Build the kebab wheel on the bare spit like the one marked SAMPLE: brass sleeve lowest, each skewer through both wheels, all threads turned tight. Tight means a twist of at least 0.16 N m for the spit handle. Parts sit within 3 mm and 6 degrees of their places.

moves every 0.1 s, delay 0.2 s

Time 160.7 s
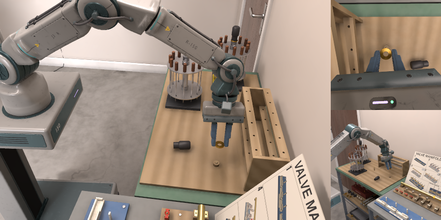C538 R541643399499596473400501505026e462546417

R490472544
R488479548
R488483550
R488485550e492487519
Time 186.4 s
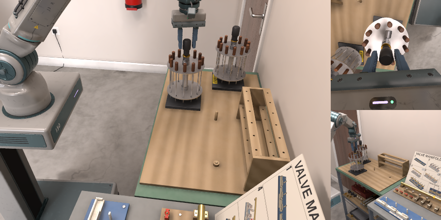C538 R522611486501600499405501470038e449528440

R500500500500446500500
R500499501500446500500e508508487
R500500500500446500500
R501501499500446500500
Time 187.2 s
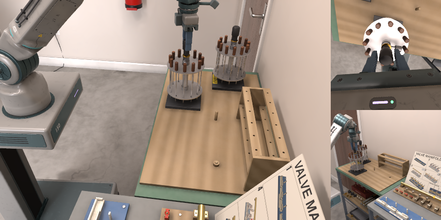C538 R521611486501600500534500406038e456535429

R500500501499446500500
R500501500500446500500
R500500500500446500500e508513488
R499500500500446500500
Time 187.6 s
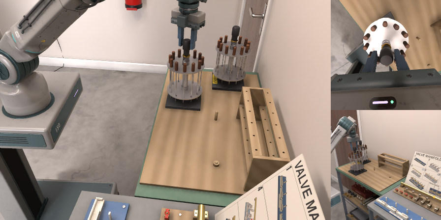C538 R522612486501600500591499459038e459540424

R500500500500446500500
R500500500500446500500e508514491
R500500499500446500500
R500501499500446500500
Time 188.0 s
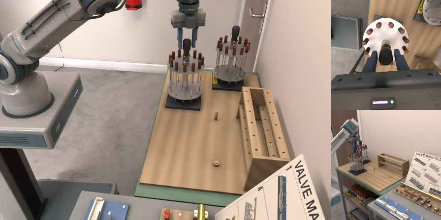C538 R521611486501600500589499546038e463546420

R500500500500451500500e507514494
R500500501500476500500
R500500500500505500488
R500499500500531500500
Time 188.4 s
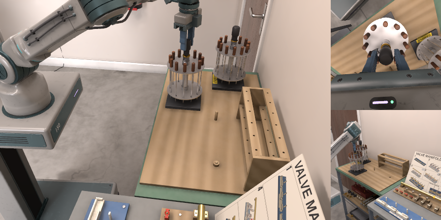C538 R521612486501600500545500589038e466551417

R499499501500547500500e494488506
R500499501500553500500
R500499501500554500500
R500499501500554500500e492486509
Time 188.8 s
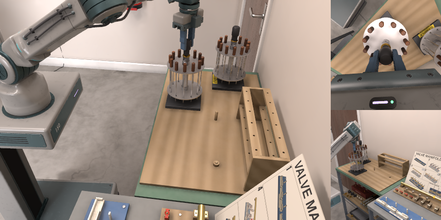C538 R521612486501600500582499557029e463546420

R500499501500552500500
R500499501500539500500
R500499501500526500500
R500499501500519500500
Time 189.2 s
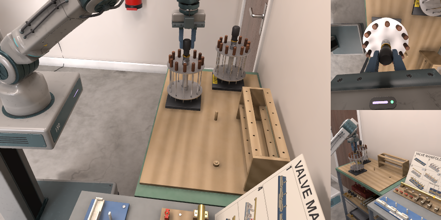C538 R521612486501600500599499484029e460541423

R500499501500518500500e498498503
R500499501500518500500
R500499501500520500500
R500499501500532500500
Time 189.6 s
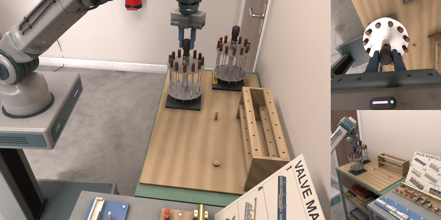C538 R521612486501600500590499456029e459539425

R500499501500545500500e494491510
R500499501500552500500
R500499501500554500500
R501499501500555500500e493491512
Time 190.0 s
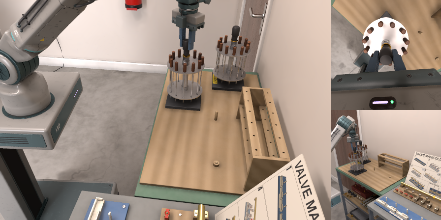C538 R521612486501600500555499416029e456535429

R501499501500552500500
R501499500500539500500
R501499500500526500500
R501499500500519500500
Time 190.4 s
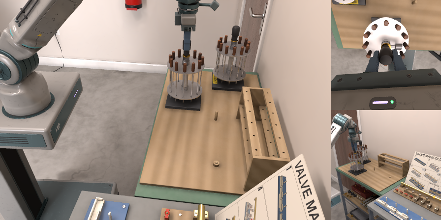C538 R521612486501600499481500402029e453532434

R501499500500518500500
R501499500500518500500
R500499500500520500500
R500499500500532500500e497497505
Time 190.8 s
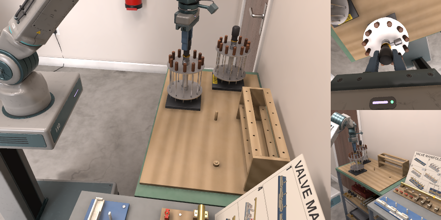C538 R521612486501600499453500412029e452530436

R500499500500546500500
R500499500500553500500
R500499500500554500500
R500499500500554500500e494495511
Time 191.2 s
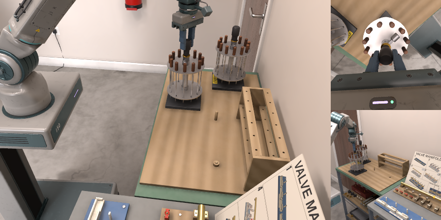C538 R521612486501600500414501449029e450528440

R500499500500554500500
R500499500500554500500
R500499500500550500500
R500499500500532500500
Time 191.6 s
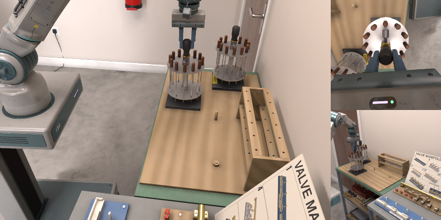C538 R521612486501600500403501526029e447526445

hold
hold
R500499500500500500500
hold
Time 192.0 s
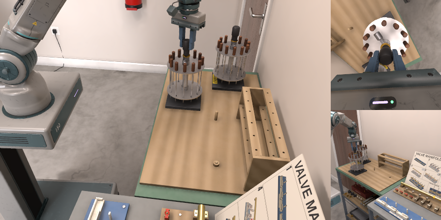C538 R521612486501600500420501560029e446526447

R500499500500499500510
R500499499500492500500
R499499499500482500500e503502493
R499501499500467500500
R500501499500454500500
